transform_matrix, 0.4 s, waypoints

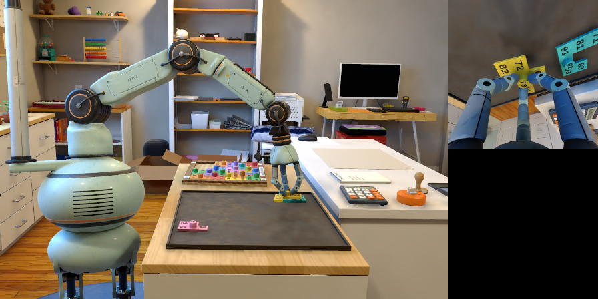R -368 -596 795, -12 -13 -98, 26 -96 9, 17, tips 0 -16 147, 15 9 147, -14 8 146. Base. Camera -1521 -6 1197, 93 -30 -21, -30 -95 2
matrix: 0.957 0.261 -0.124 -0.368 0.246 -0.961 -0.126 -0.596 -0.152 0.090 -0.984 0.795; gripper: 0.017; thumb: 0.000 -0.016 0.147; index: 0.015 0.009 0.147; middle: -0.014 0.008 0.146
base: 0.000 0.000 0.000

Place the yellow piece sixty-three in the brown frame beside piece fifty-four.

matrix: 0.980 -0.110 -0.163 -0.216 -0.122 -0.991 -0.063 -0.570 -0.155 0.082 -0.985 0.795; gripper: 0.001; thumb: 0.000 -0.009 0.144; index: 0.007 0.003 0.143; middle: -0.007 0.004 0.143
